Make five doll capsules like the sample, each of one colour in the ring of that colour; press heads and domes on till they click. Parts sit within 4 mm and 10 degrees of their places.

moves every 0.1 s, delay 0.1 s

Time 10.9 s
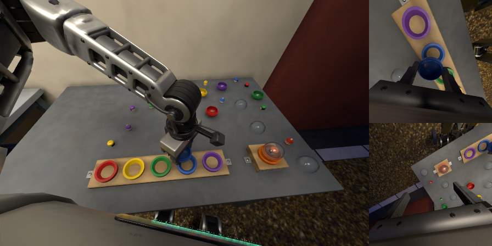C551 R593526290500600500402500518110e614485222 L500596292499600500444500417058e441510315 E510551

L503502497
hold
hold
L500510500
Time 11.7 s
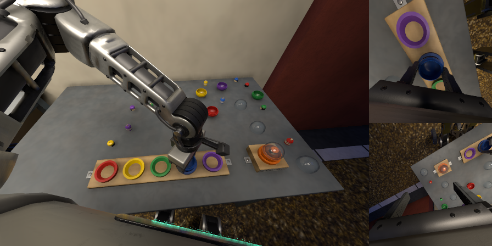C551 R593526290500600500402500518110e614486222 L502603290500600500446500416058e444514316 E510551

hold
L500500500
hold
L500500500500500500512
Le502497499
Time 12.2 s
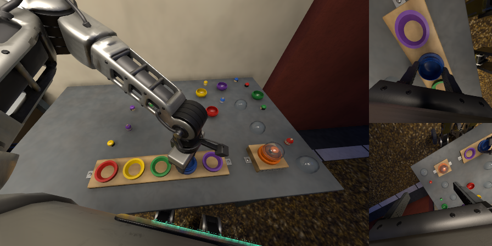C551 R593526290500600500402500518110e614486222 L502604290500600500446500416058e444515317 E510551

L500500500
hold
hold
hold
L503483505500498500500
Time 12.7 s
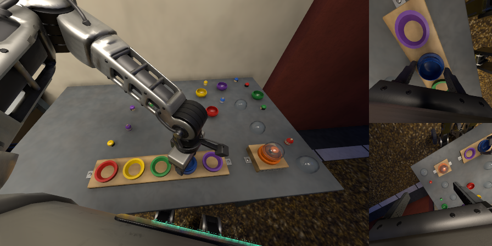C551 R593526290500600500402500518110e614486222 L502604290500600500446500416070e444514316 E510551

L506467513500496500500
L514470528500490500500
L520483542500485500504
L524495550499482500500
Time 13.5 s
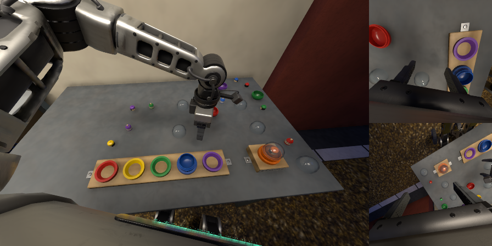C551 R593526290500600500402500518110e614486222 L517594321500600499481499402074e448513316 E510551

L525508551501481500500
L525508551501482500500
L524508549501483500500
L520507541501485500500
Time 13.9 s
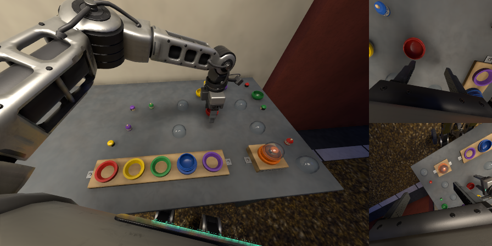C551 R593526290500600500402500518110e614486222 L527597342500600499508499400074e461521316 E510551

L515505530501489500500
L508503517501494500500
hold
hold
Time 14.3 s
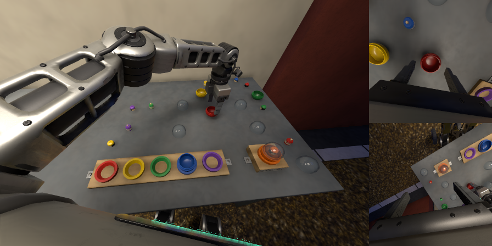C551 R593526290500600500402500518110e614486222 L532599353500600499522499402074e474529313 E510551

hold
L500513500
L500524500
L500522499
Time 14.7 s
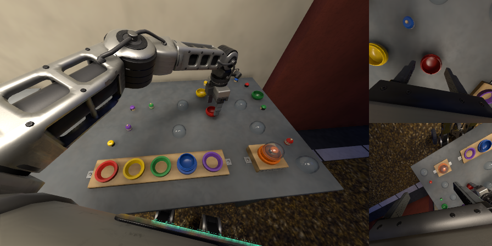C551 R593526290500600500402500518110e614486222 L532603353500600500521500402074e474530313 E510551

L500512500
hold
hold
L500500500
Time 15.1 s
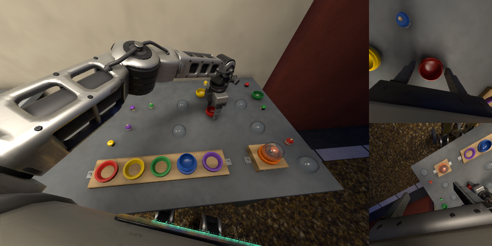C551 R593526290500600500402500518110e614486222 L532607353500600500521500402074e475534312 E510551

L500500500500500499480
hold
L500500500500500500500
hold
hold
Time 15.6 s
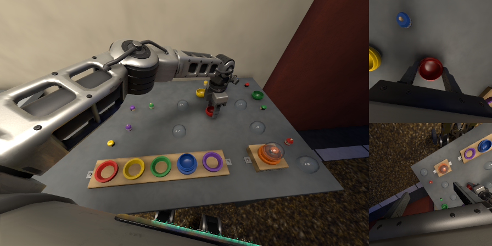C551 R593526290500600500402500518110e614486222 L532607353500600500521500402058e475534312 E510551

L500500500500500500496
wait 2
L497484497500499500500
L492469494
L481466485500497500500
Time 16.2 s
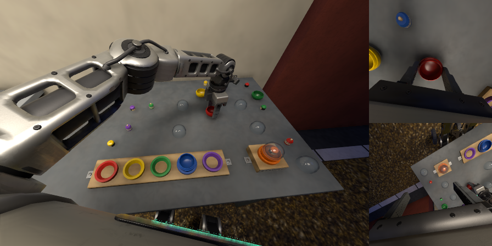C551 R593527290500600500402500518110e614486222 L532605352500600500522500402058e474532313 E510551

L470475475499496500500
L463485470499495500500e451470506
L460493468499495500500e454475502
L459499466499494500500
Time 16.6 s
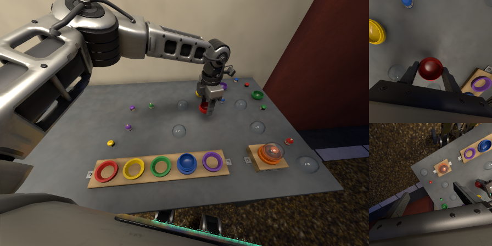C551 R593526290500600500402500518110e614486222 L519594342501600501528500404058e452516317 E510551

L459500466499494500500
L460501467499495501500
L460501467500495501500
L460502467500494501500
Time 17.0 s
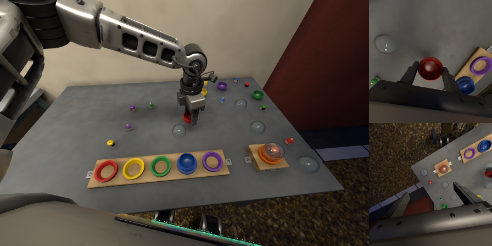C551 R593526290500600500402500518110e614485222 L504593329501600500534500406058e438511315 E510551

L459502467499494500500
L460503467499495500500
L462504468500495500500e466494485
L469506475500496501500
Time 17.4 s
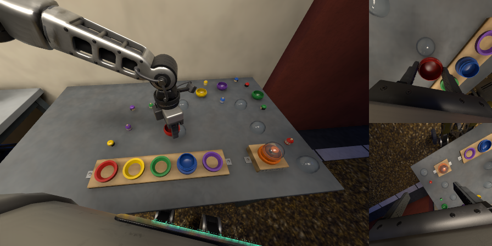C551 R593526290500600500402500518110e614485222 L487594315501600500542500409058e421508310 E510551

L478507482499497501500
L489506491
hold
hold
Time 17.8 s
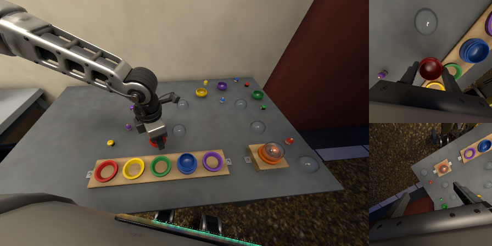C551 R593526290500600500402500518110e614485222 L477596307500600500546500411058e413508306 E510551

hold
B499500503
B499500513
B500500528
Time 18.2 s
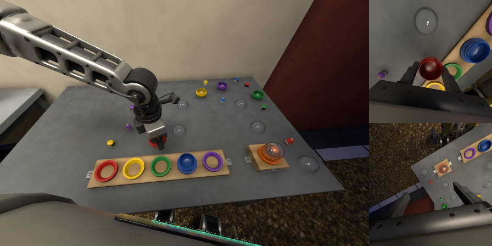C551 R593526290500600500402500518110e614485222 L477596307500600500546500411058e413508307 E510551

R499500501 L499500500 B501500543
L499500500 B500500555
R499500501 B500500565
B500500571
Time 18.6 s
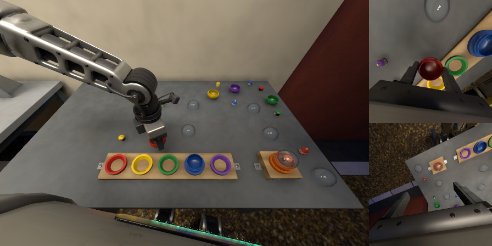C551 R593526290500600500402500518110e614485222 L477596307500600500546500411058e413508306 E510551

L499500500 B500500574
L499500500500499500500 B500500574
B500500571
B500500564
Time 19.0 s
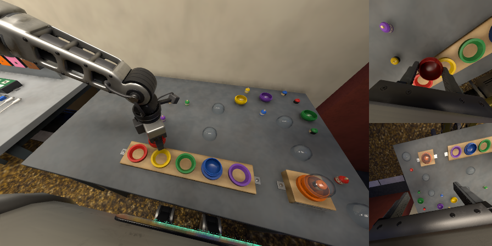C551 R593526290500600500402500518110e614485222 L476596307500600500546500411058e412508306 E510551

L501500500 B500500554
B500500542
L501500500 B500500528
R501500499 L501500500500501500500 B500500513
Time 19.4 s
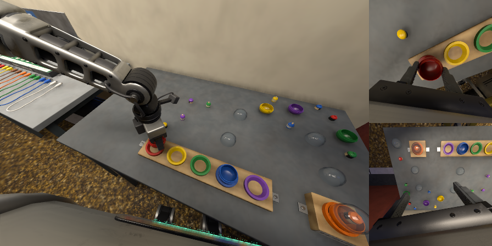C551 R593526290500600500402500518110e614485223 L477596307500600500547500412058e412508306 E510551

hold
R501500499 L501500500
hold
hold
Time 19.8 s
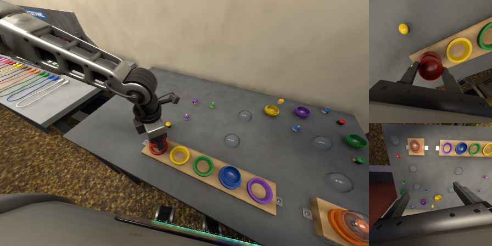C551 R593526290500600500402500518110e614485222 L477596307500600500546500411058e413508307 E510551

L498504500
L496509499e495511501
L497513499e495516503
L498513499e498515503
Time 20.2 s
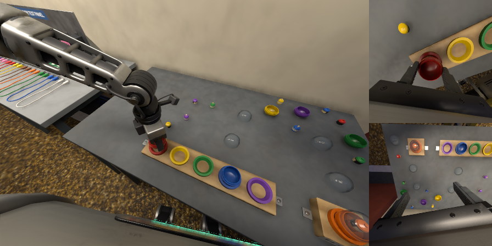C551 R593526290500600500402500518110e614485222 L476598307500600500546500411058e412510307 E510551

L499511500
L500509500
L500505500
L500502500
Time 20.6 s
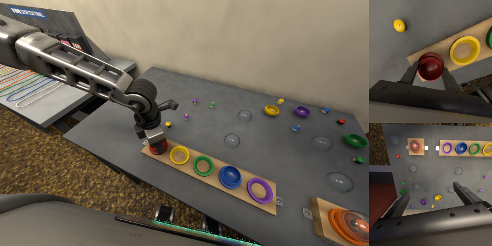C551 R593526290500600500402500518110e614485222 L476603307500600500546500411058e412515308 E510551

hold
hold
L500500500500500500512
hold
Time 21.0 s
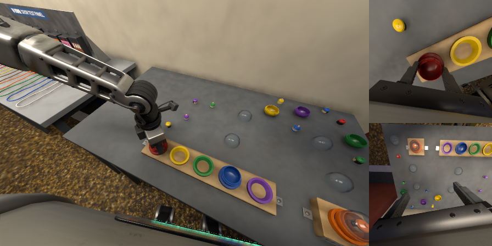C551 R593526290500600500402500518110e614485222 L476603307500600500546500411063e412515308 E510551

hold
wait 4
R502500500500501500500
R505500499501502500500
R509499499502504501500e502502494
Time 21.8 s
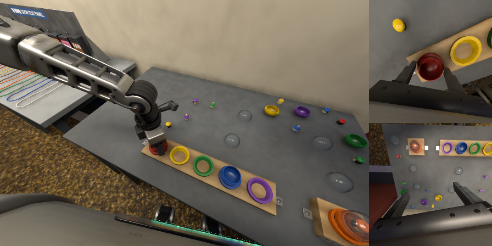C551 R593526290500600500402500518110e614485222 L476603307500600500546500411070e412515308 E510551

R512499498502505502500e502503491
R516500497502507502500e503505490
R519501496503509502500e504507488
R522501496503510503500e505508486
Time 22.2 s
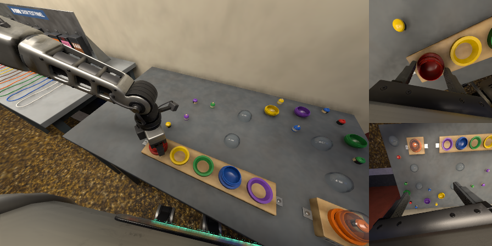C551 R600526288497600504404496529110e615488217 L476603307500600500546500411070e412515308 E510551

R525502495503511504500e505511486
R528504494504512504500e506513484
R529506492504512504500e506515483
R530508491504513505500e506516484
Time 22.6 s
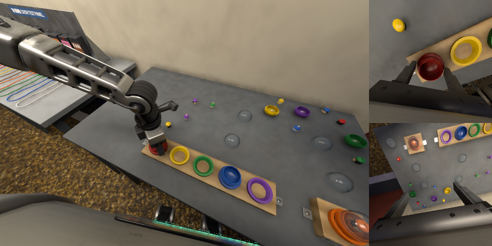C551 R612528286492599511411488544110e618494211 L476604307500600500546500411070e412515308 E510551

R530512491503514506500e507519485
R530515492503514507500e507520487
R529519492503513507500
R528522493502513507500
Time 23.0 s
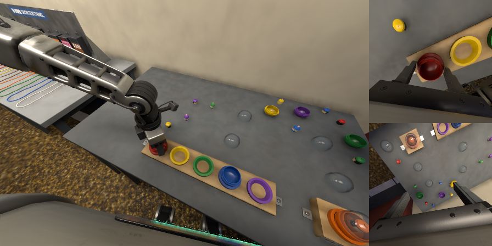C551 R623533283486598517422478558110e620500206 L476603307500600500546500411070e412515308 E510551

R526525495501512508500e507525492
R523528497501511508500e508527496
R520531499500510508500e508528499
R516533502499509508500e507527502
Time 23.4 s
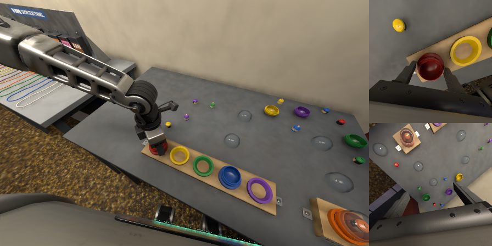C551 R633544281478595522436468570110e623511203 L476603307500600500546500411070e412515308 E510551

R512534505499508507500e507526506
R509535508498507506500e507525509
R506534511497506506500e507523513
R504532513496504505500e506519516
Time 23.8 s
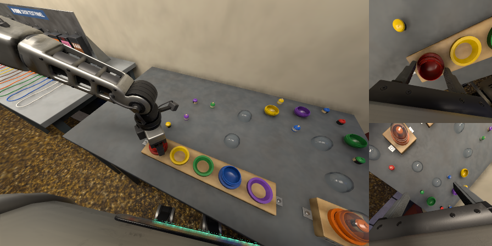C551 R638558283470592523448464577110e626522205 L476603307500600500546500411070e412515308 E510551

R502530515496503503500e506516518
R500528516496502502500
R500525517495502500500
R500522517495502499500
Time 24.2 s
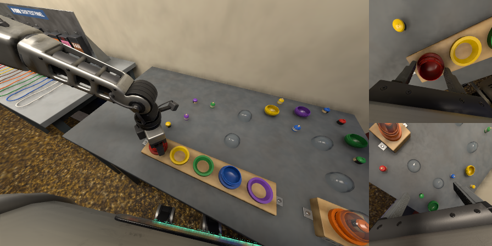C551 R639570290466592519453466581110e629529212 L476603307500600500546500411070e412514308 E510551

R500518518495501497500e503507522
R501514517495500496500e501498522 Le501498500
R503510515495500495500e501493521 Le502499500
R506507515495501493500e499492521 L500501500
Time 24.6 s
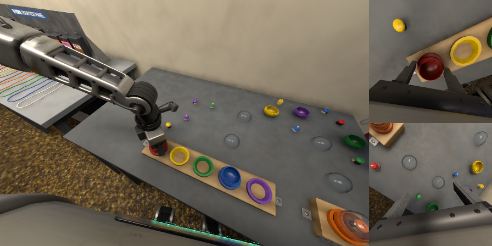C551 R639578297470595512453474584110e630532223 L476604307500600500546500411070e412515308 E510551

R508504515494501492500e499489522 Le501499500
R509500513495501492500e498489519 Le499503500
R510499509496501492500e498491515
R510497507497501492500e498490511
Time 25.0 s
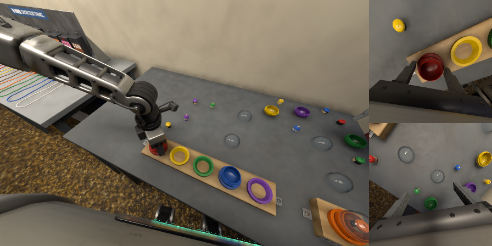C551 R642579302481598506452485586110e629528230 L476604307500600500546500411070e412515308 E510551

R511495506497501492500e498489511
R511494505497501493500e498491510
R510494504498502493500e498491507
R509494502498502494500e498491505
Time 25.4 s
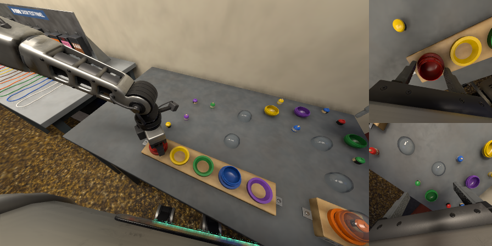C551 R647577305491600502452494588110e629524235 L476604307500600500546500411070e412515308 E510551

R508493502499501495500e498491504
R507494501499501496500
R506496501499501497500
R504498500
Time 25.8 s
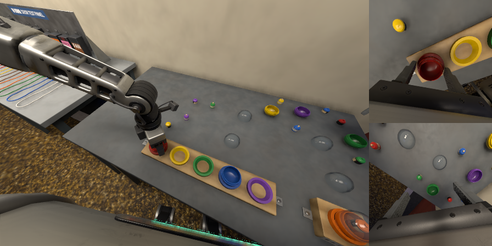C551 R650574305498600500454499589110e628521237 L476603307500600500546500411070e412515308 E510551

R502499500500500499500
R500500500
hold
hold
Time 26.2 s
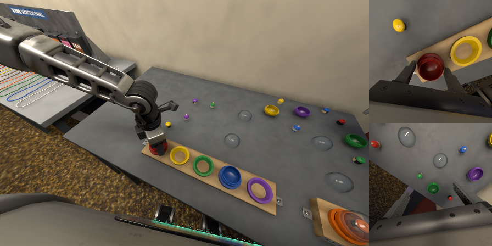C551 R651574305500600500454500589110e628520237 L476603307500600500546500411070e412515308 E510551

R501502501500500500464 L500497501
R506512503 L499482502500499500500
R512523506 L496467505500498500500
R516531508 L488460514500495500500
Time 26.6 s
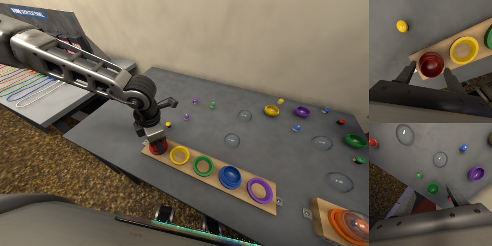C551 R653577306500600500454500589074e628521238 L475598307500600500547500412070e411513307 E510551

R518534510 L480461523500491500470
R518536511500500499500 L473469531500487500500
R518535510 L469478536500486500500e480498482
R515528508 L467484540500485500500e484499485
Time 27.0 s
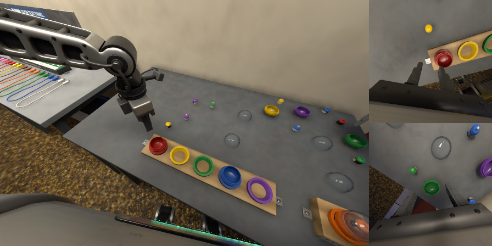C551 R660592310500600500454500589074e626524247 L466584318501600500559500419040e401509299 E510551

R511520506 L466487541500484501500
R506510504 L466489540500484501500
R502503501 L466490540500484501500
R500500500 L466490540500484500500
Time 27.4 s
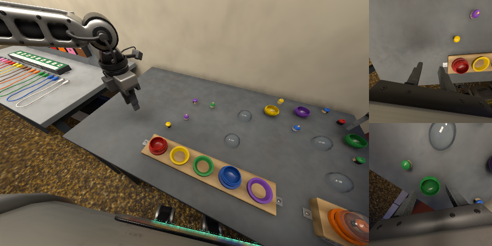C551 R664599313500600500454500589074e623529255 L452578335500600500576500435040e395510294 E510551

L467490539500485500500
L473491533501487500500
L481494523501491501500
L490497512
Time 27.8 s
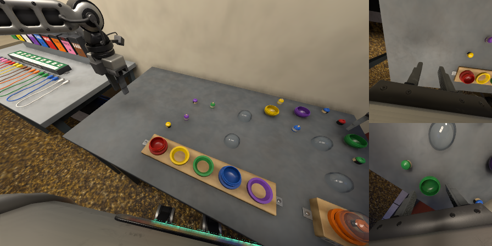C551 R664599312500600500454500589074e623529254 L439574350501600500588499452040e394511294 E510551

L497499504500499501500
hold
hold
R500512499
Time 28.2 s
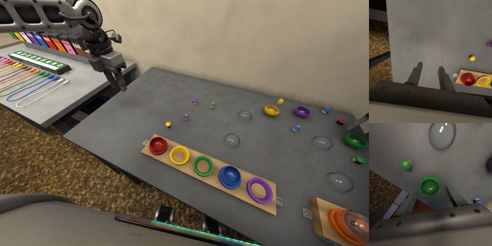C551 R664599313500600500454500589074e623529255 L438574352500600500589500454040e395511294 E510551

R500523499
R501522499
R501512500
R500504500
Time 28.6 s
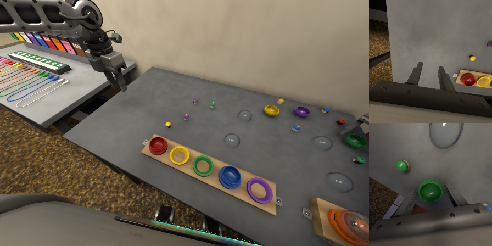C551 R664606312500600500454500589074e623533256 L438574352500600500589500454040e395511294 E510551

hold
R500500500
R500500500500500500480
hold
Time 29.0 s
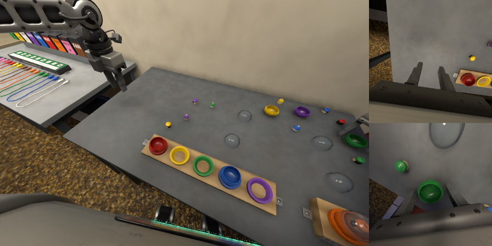C551 R664607312500600500454500589071e623533256 L438574352500600500589500454040e395511294 E510551

hold
hold
R500500500500500500495
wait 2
R495483499500501500500
R488467498500503500500e507477482
R474466495500507500500
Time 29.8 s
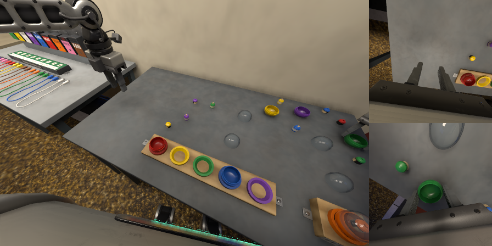C551 R663605312500600500454500589058e623532254 L437574352500600500589500454040e395511294 E510551

R461476493500511500500
R451486492499514501500
R446492492500515501500
R444497491500516501500
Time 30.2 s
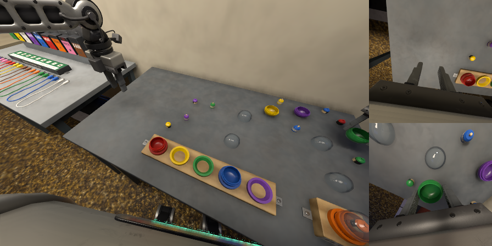C551 R649594310501600500468500595058e627524242 L438574352500600500589500454040e395511295 E510551

R444498491500516501500
R444499491499516501500
R443499491499515500500
R443499491500515500500
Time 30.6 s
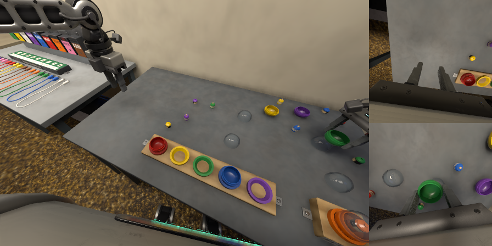C551 R625592306501600500490500600058e629524235 L438574352500600500589500454040e395511295 E510551

R444499491500516501500
R444499491500516501500
R444499491500516501500
R444499491500516501500
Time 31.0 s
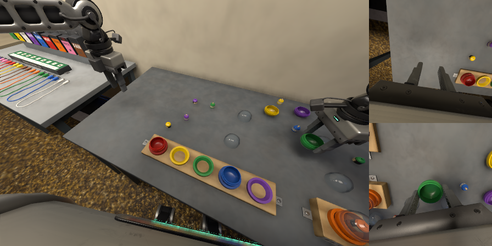C551 R601592302501600500513500599058e628524237 L438574352500600500589500454040e395511295 E510551

R444499491500516501500
R444500491500516500500e489489532
R444499491500516500500e486485535
R444499491500516501500
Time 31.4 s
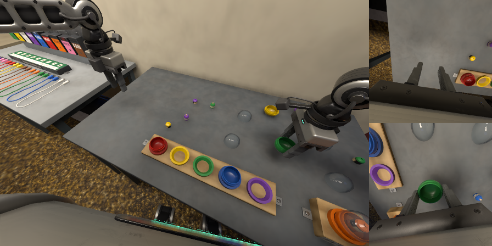C551 R574592298501600500538500593058e624519251 L438574352500600500589500454040e395511294 E510551

R444499491500516501500
R444499491500516501500
R444499491500516501500
R444500491500517501500e461490544
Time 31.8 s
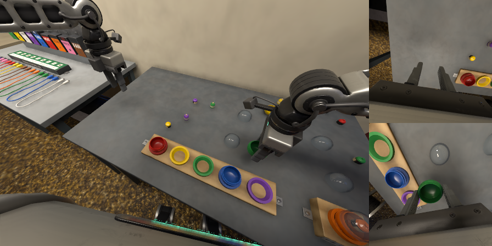C551 R553591294501600500555500583058e616516265 L438574352500600500589500454040e395511294 E510551

R444500491500517500500
R445503491500516500500
R446508491500515501500
R456512493500513501500
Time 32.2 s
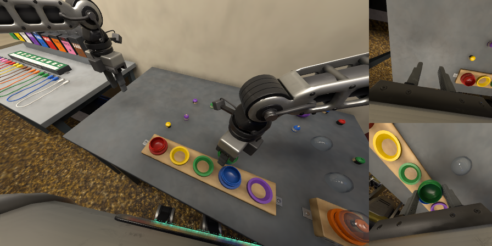C551 R530592290501600500573499568058e597513283 L438574352500600500589500454040e395511294 E510551

R469514495500509501500
R484510498500505501500
hold
hold
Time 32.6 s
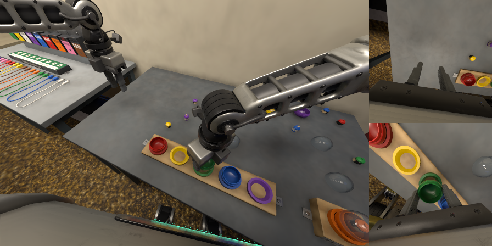C551 R516596288500600500582500557058e583516292 L438574352500600500589500454040e395511294 E510551

hold
R501510500e497501501
R501519501e496508503 Le500497499
R501518501
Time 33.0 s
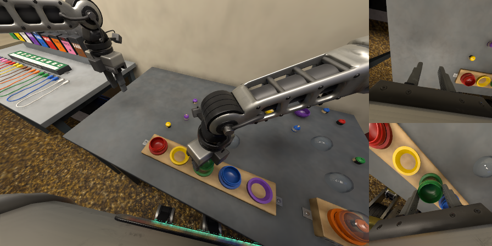C551 R516598288500600500582501557058e583516292 L438574352500600500589500454040e395511294 E510551

R501512500
hold
hold
R500500500
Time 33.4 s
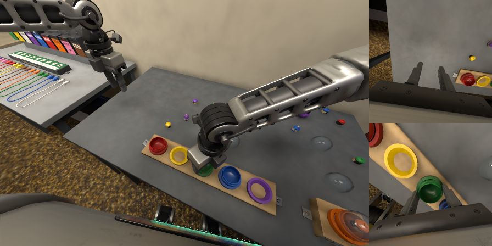C551 R516604288500600500582500557058e582520293 L438574352500600500589500454040e395510294 E510551

hold
R500500500500500500512
hold
hold
hold
